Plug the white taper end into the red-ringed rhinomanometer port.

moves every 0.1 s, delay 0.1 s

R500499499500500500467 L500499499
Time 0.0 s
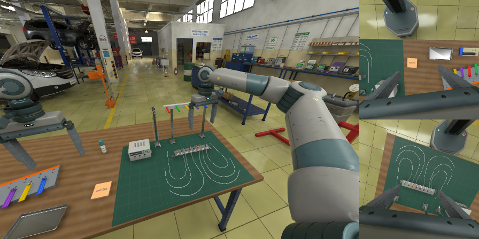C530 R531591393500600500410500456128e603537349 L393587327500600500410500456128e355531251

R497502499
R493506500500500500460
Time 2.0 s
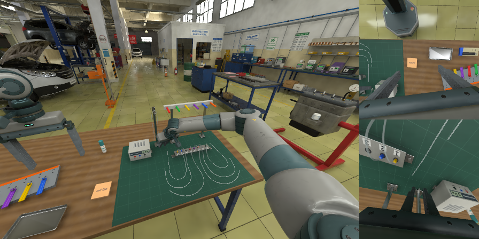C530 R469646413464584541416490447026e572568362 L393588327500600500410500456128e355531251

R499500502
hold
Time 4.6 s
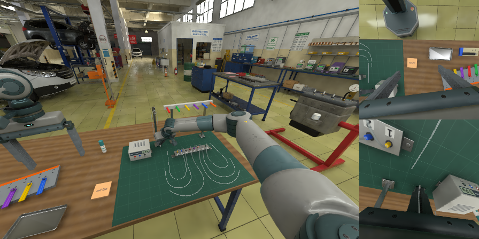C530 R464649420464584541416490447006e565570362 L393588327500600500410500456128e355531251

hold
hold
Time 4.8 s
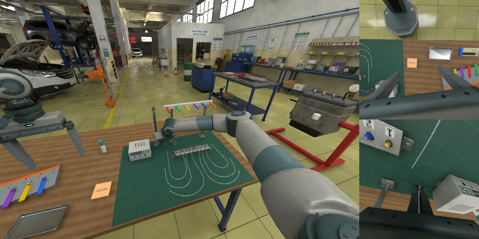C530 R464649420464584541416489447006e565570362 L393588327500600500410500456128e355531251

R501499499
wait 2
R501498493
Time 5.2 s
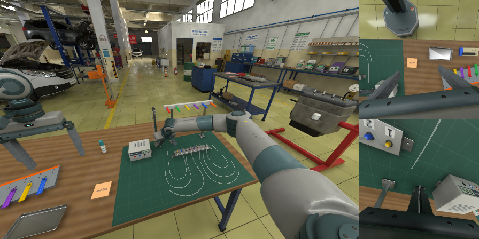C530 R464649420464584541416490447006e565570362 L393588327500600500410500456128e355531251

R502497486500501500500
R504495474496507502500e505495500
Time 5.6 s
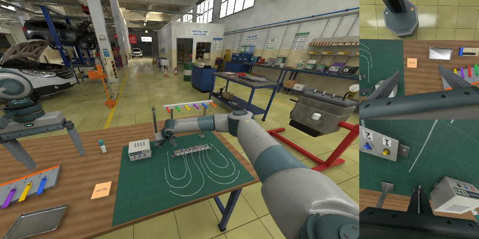C530 R465647414465585540412486454006e568569362 L393587327500600500410500456128e355531251

R505496465481536509500
R504498469479543510500
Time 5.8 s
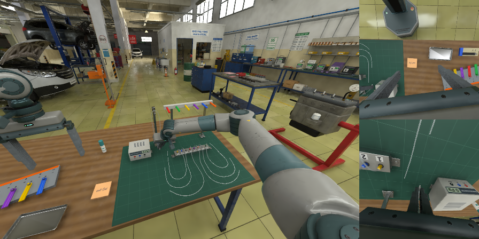C530 R466647406470588537405475481006e568569362 L393587327500600500410500456128e355531252

R502499472479546510500
R499499474480547510500
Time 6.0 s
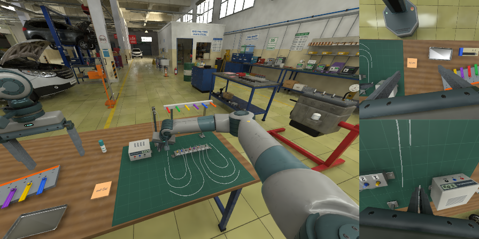C530 R466647402474591533405469510006e567570362 L393587327500600500410500456128e355531251

R497499475481548509500
R495499476483549509500
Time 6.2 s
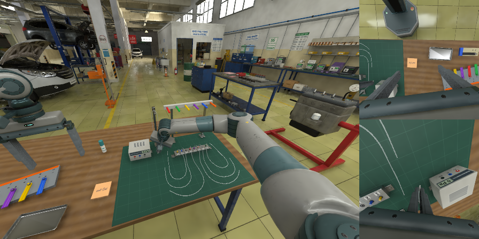C530 R466647399477592531411467532006e565572362 L393587327500600500410500456128e355531251

R494499477484549509500
R491499478486549509500
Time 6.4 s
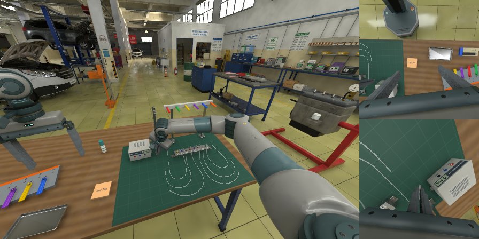C530 R465647395481594528426467559006e562574362 L393587327500600500410500456128e355531252

R489500479487550508500e476508500
R486500480488550508500
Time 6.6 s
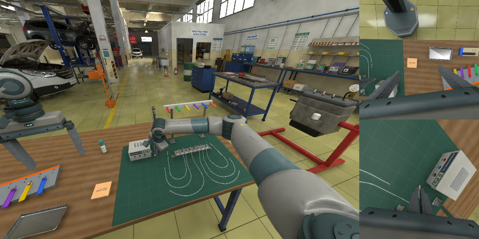C530 R463647391485596525455471584006e558575362 L393587327500600500410500456128e355531251

R484499482489551508500
R481500482489551508500
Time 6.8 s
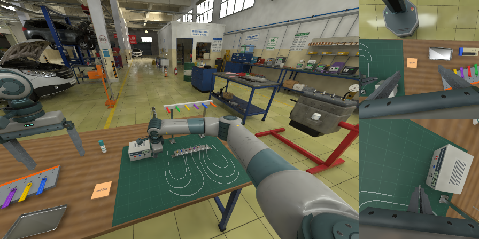C530 R461647388487596523476474594006e554577362 L393588327500600500410500456128e355531252

R480500484490551508500
R478500486491551507500
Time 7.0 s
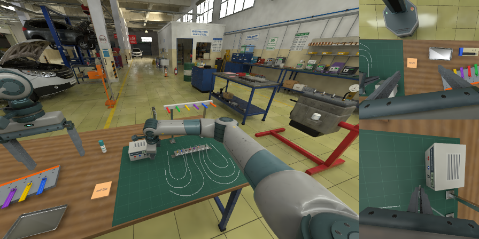C530 R457647386489597520506480598006e549579362 L393588327500600500410500456128e355531252

R476500488493551507500
R474500489493551507500
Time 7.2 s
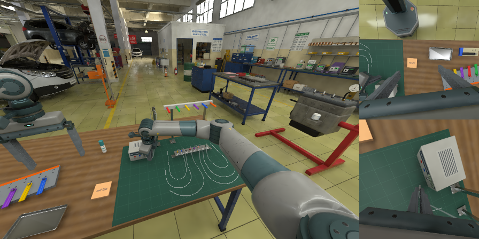C530 R453647383491598518536486592006e544581361 L393588327500600500410500456128e355531251

R473500491494551506500
R471499493494550506500
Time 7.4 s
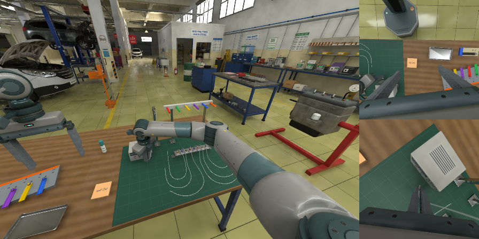C530 R448648382492598517562491578006e538583360 L393588327500600500410500456128e355531252

R470500495495549505500
R469501497496542504500
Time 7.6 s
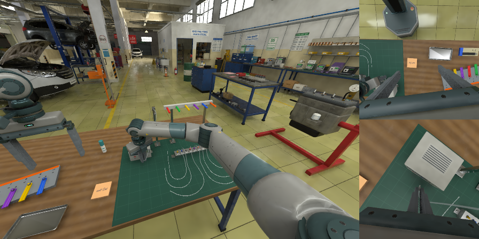C530 R442648381495599515586497551006e531584358 L394588327500600500410500456128e355531252

R470501500497533503500
R475501501498520502500
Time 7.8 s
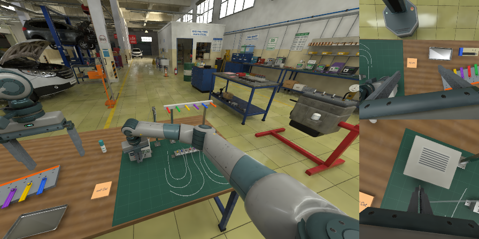C530 R438648381496599514593498538006e525585357 L394588327500600500410500456128e355531252

R483500502500510502500
R491499501
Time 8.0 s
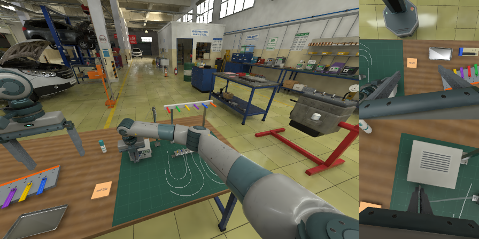C530 R434649381496599513595499530006e521585355 L394588327500600500410500456128e355531252

R497499501
hold
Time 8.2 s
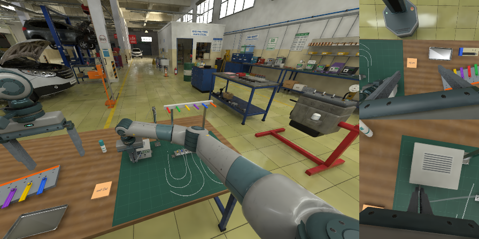C530 R433648382496599514596500529006e520585355 L394588327500600500410500456128e355531252

R501499500500500500500
hold
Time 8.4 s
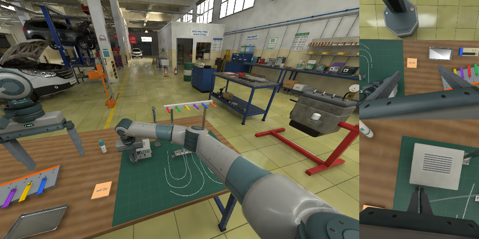C530 R433649382496599514596500529006e520585355 L394588327500600500410500456128e355531251

hold
R501499499
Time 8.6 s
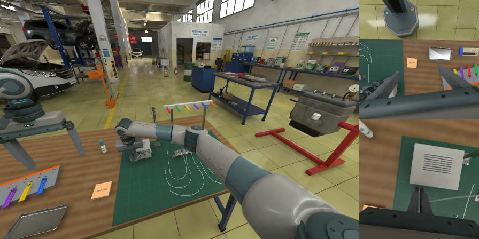C530 R433649382496599514596500529006e520585355 L394588327500600500410500456128e355531251

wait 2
R501499501
R501498502499500500500
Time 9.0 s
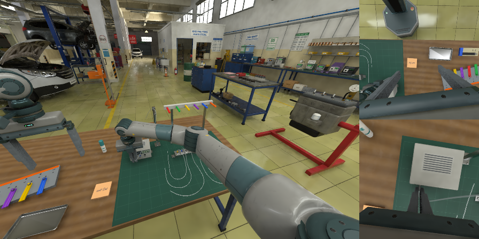C530 R433649382496599514596500529006e519585355 L394588327500600500410500456128e355531251

R500498503
R500498503
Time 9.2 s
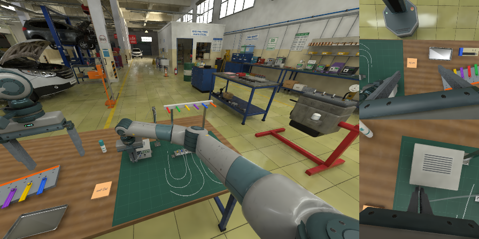C530 R433648382496599513596500529006e519585355 L394588327500600500410500456128e355531251

R500499503
R500499504
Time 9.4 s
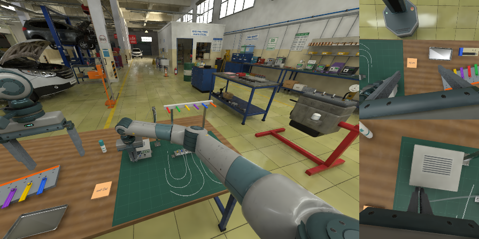C530 R433648383496599513596500529006e519584355 L394588327500600500410500456128e355531252

R499500505
R499500506
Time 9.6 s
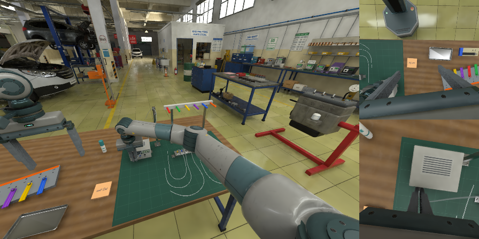C530 R433648383496599513596500529006e518584355 L394588327500600500410500456128e355531252

R499500508
R498500509
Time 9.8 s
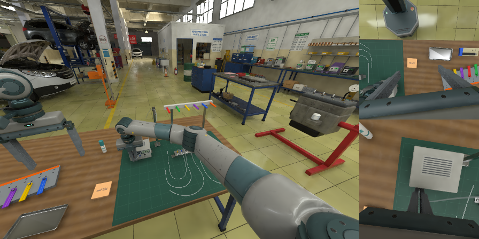C529 R432648384497599512596500529006e517584355 L393588327500600500410500456128e355531252

hold
hold
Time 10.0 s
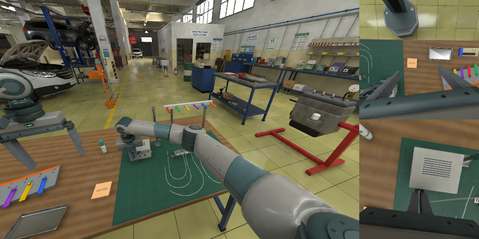C529 R432648385497599512596500529006e516584355 L393588327500600500410500456128e355531252

R501500502
R502499499
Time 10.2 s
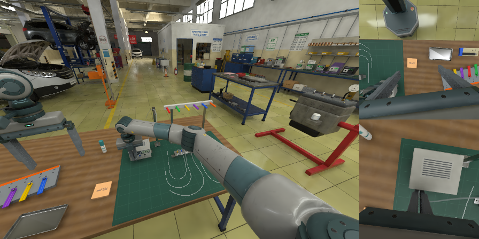C529 R432648385497599512596500529006e516584355 L393588327500600500410500456128e355531252

R502499498
hold
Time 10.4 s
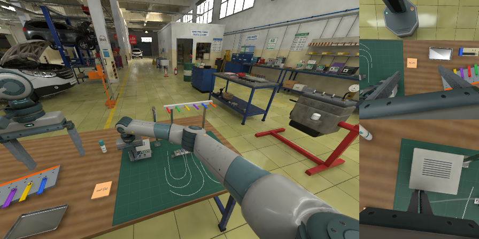C530 R432648385496599513596500529006e518584354 L393588327500600500410500456128e355531252

hold
hold
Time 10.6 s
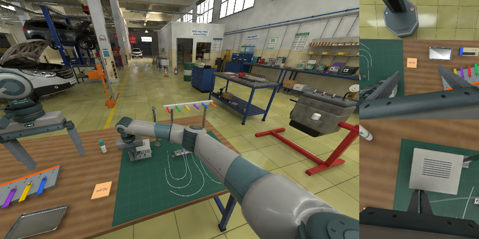C530 R432648384496599513596500529006e518584354 L393588327500600500410500456128e355531251

hold
R501499499
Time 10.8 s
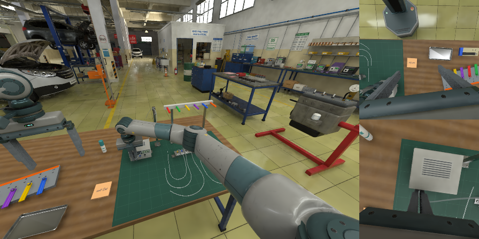C530 R432648384496599513596500529006e518584354 L394588327500600500410500456128e355531251

R501499499500500500516
hold
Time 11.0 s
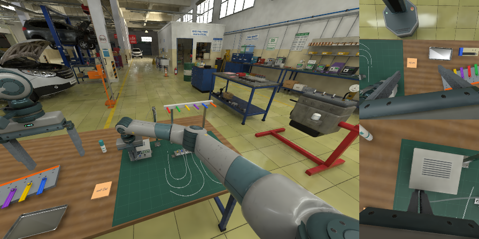C530 R432648384496599513596500529021e518584354 L394588327500600500410500456128e355531251

hold
hold
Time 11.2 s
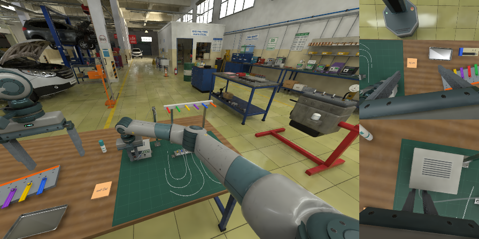C530 R432648384496599513596500529022e518584355 L394588327500600500410500456128e355531251

hold
R502495499
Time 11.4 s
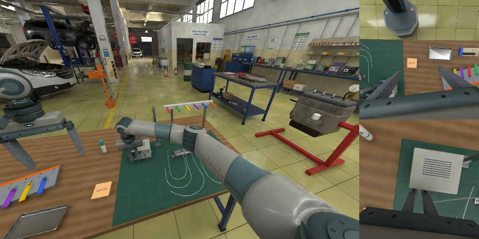C530 R432648384496599513596500529022e518584354 L394588327500600500410500456128e355531251

R502490498
R502481496
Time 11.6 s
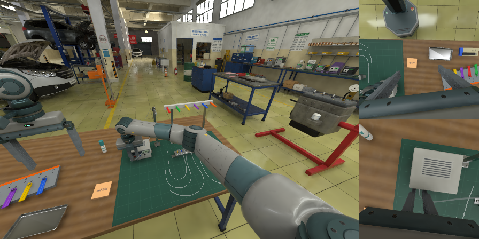C530 R432647384496599513596500529022e518583355 L394588327500600500410500456128e355531251

R503473493
R505465488
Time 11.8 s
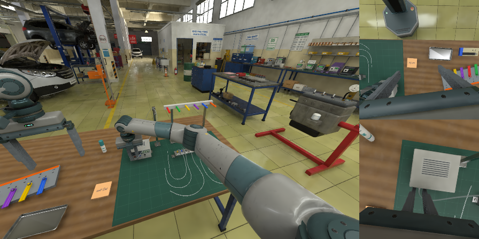C530 R433644383496599513596500529022e518582355 L394588327500600500410500456128e355531251

R506460483
R507462480
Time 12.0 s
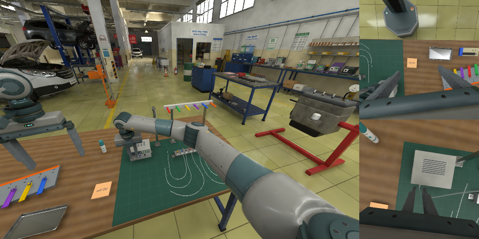C530 R433637381496599513596500529022e520579356 L394588327500600500410500456128e355531251

R507467480
R507477483
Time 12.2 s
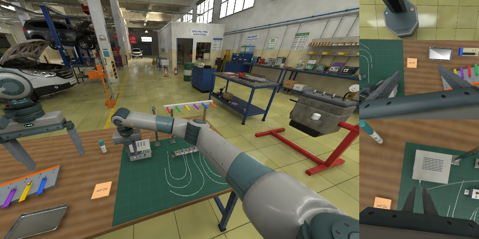C530 R435630377496599514596500529022e521576357 L394588327500600500410500456128e355531252

R505485488
R503491493
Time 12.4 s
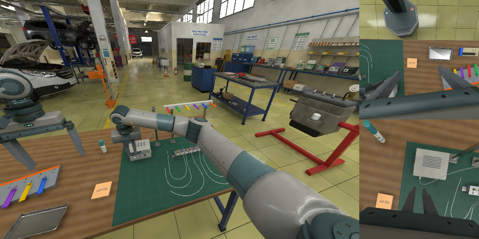C530 R435628375496599514596500529022e522575358 L394588327500600500410500456128e355531252

hold
hold
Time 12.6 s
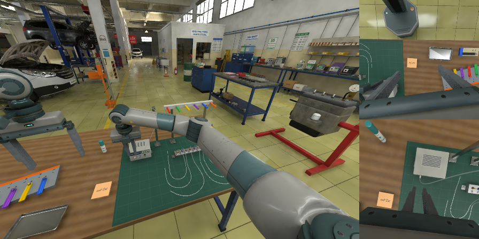C530 R435627375496599513596500529022e522575358 L394588327500600500410500456128e355531252

hold
hold
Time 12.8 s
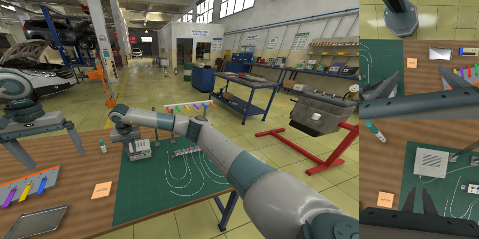C530 R435627375496599513596500529022e522575358 L394588327500600500410500456128e355531252

hold
hold
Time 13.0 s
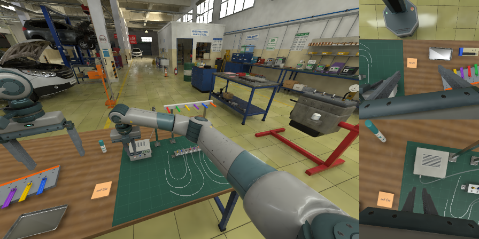C530 R435627375496599513596500529022e522575358 L394588327500600500410500456128e355531252

hold
hold
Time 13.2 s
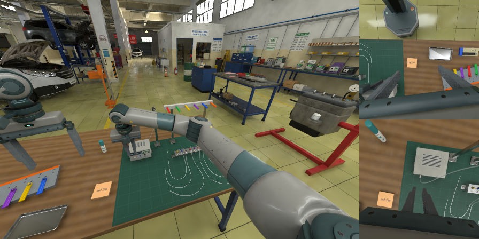C530 R435627375496599513596500529022e522575358 L394588327500600500410500456128e355531252

hold
hold
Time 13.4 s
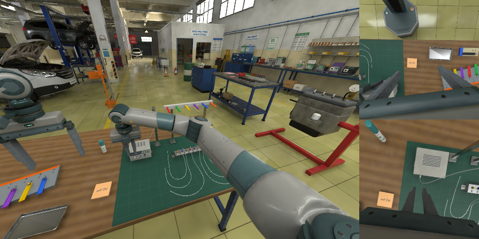C530 R435627375496599513596500529022e522575358 L394588327500600500410500456128e355531252

hold
hold
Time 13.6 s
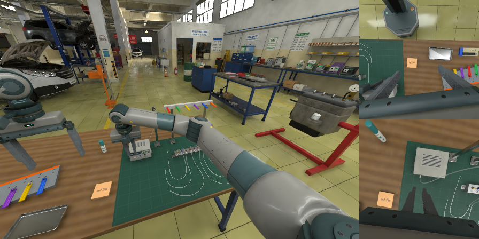C530 R435627375496599513596500529022e522575358 L394588327500600500410500456128e355531252

hold
hold
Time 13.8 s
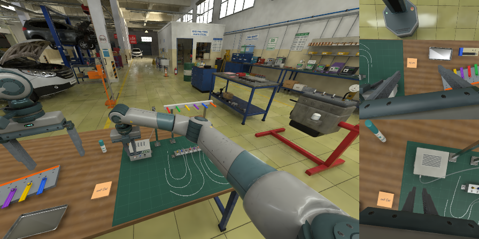C530 R435627375496599513596500529022e522575358 L394588327500600500410500456128e355531252

hold
hold
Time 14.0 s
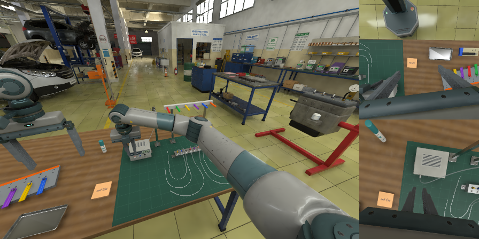C530 R435627375496599513596500529022e522575358 L394588327500600500410500456128e355531252

hold
hold
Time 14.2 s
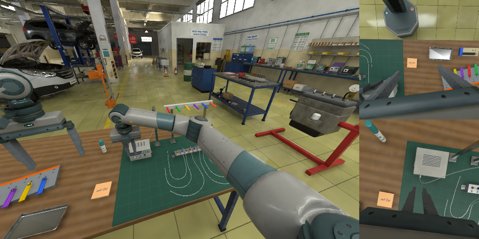C530 R435627375496599513596500529022e522575358 L394588327500600500410500456128e355531252

hold
hold
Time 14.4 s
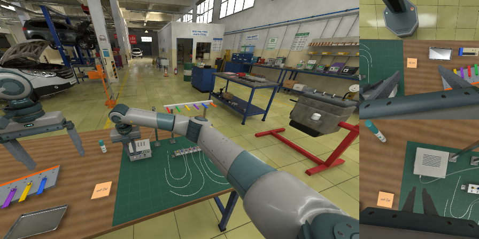C530 R435627375496599513596500529022e522575358 L394588327500600500410500456128e355531252

done
